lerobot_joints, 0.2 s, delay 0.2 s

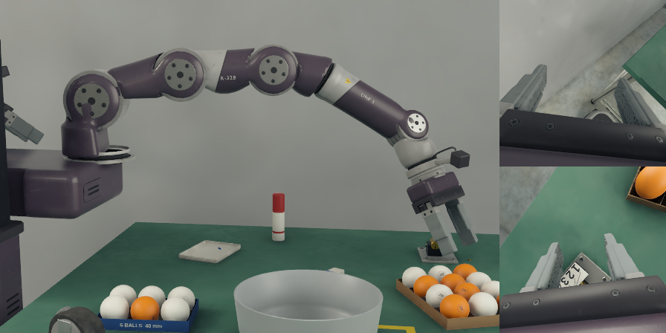R joints 78 74 1 46 -31 41 -109, 120 -836 43, -25 -42 -87, -79 61 -7, 58. L joints 15 -12 40 135 100 47 26, 352 98 192, 50 -62 -61, -75 -66 5, 94. Torso joints 673. Base. Camera -1092 -669 365, 97 17 -16, 17 -99 0
{"right_j1.pos": 78.1, "right_j2.pos": 73.6, "right_j3.pos": 1.3, "right_j4.pos": 46.0, "right_j5.pos": -30.5, "right_j6.pos": 41.1, "right_j7.pos": -109.0, "right_grip.pos": 62, "left_j1.pos": 15.0, "left_j2.pos": -11.7, "left_j3.pos": 39.6, "left_j4.pos": 134.6, "left_j5.pos": 99.6, "left_j6.pos": 47.3, "left_j7.pos": 25.7, "left_grip.pos": 100, "t1.pos": 672.9, "forward.pos": 0.0, "left.pos": 0.0, "turn_left.pos": 0.0}

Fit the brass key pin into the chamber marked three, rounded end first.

{"right_j1.pos": 79.1, "right_j2.pos": 73.3, "right_j3.pos": -1.0, "right_j4.pos": 42.2, "right_j5.pos": -18.7, "right_j6.pos": 45.4, "right_j7.pos": -89.9, "right_grip.pos": 6, "left_j1.pos": 14.9, "left_j2.pos": -11.7, "left_j3.pos": 39.5, "left_j4.pos": 134.6, "left_j5.pos": 99.6, "left_j6.pos": 47.2, "left_j7.pos": 25.7, "left_grip.pos": 100, "t1.pos": 672.9, "forward.pos": 0.1, "left.pos": -0.1, "turn_left.pos": 0.0}
